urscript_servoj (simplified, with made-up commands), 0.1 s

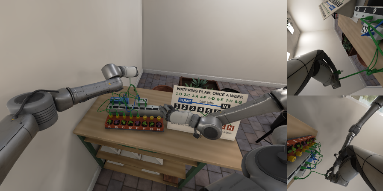R joints 52 88 -103 121 -94 -49 90, 504 -276 241, 98 3 -21, 1 97 23, 15, tips 15 29 134, 16 73 136, 7 47 80, -11 43 71. L joints 79 16 -82 62 44 -13 -27, 843 -178 273, 85 -17 -50, 19 98 0, 0, tips 18 -40 122, 19 -61 123, 7 -49 68, -11 -47 60. Torso joints 810. Base. Head -19 42. Camera 136 -30 715, 70 -24 -67, -32 -95 0
right: servoj([0.8996, 1.5352, -1.8035, 2.1146, -1.6487, -0.8579, 1.5711])
right: rq_move(219)
right: set_thumb([0.015, 0.029, 0.134])
right: set_index([0.016, 0.073, 0.136])
right: set_middle([0.007, 0.047, 0.080])
right: set_ring([-0.011, 0.043, 0.071])
left: servoj([1.3719, 0.2708, -1.4380, 1.0781, 0.7626, -0.2314, -0.4752])
left: rq_move(255)
left: set_thumb([0.018, -0.040, 0.122])
left: set_index([0.019, -0.061, 0.123])
left: set_middle([0.007, -0.049, 0.068])
left: set_ring([-0.011, -0.047, 0.060])
set_torso([0.810])
set_base([0.000, 0.000, 0.0000])
set_head([-0.3281, 0.7321])

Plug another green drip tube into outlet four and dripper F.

right: rq_move(218)
right: set_thumb([0.015, 0.028, 0.134])
right: set_index([0.016, 0.072, 0.136])
left: servoj([1.4055, 0.2832, -1.4496, 1.0928, 0.7927, -0.2409, -0.4684])
left: set_thumb([0.021, -0.068, 0.105])
left: set_index([0.024, -0.037, 0.109])
left: set_middle([0.007, -0.048, 0.067])
set_base([0.000, 0.000, 0.0004])
set_head([-0.3262, 0.7322])
